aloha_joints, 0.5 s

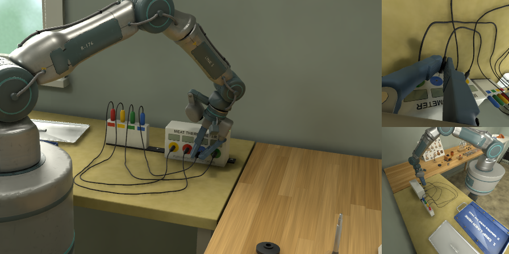R joints 16 63 73 20 59 -50, 648 -100 915, -13 34 -93, -35 87 36, 9. Torso joints 310. Base. Camera -741 -1084 1636, 76 55 -35, 60 -80 4
[0.275, 1.093, 1.267, 0.344, 1.029, -0.873, 0.10, 0.310, 0.000, 0.000, 0.000]

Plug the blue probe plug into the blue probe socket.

[0.266, 1.114, 1.233, 0.345, 1.035, -0.863, 0.00, 0.310, 0.000, 0.000, 0.000]
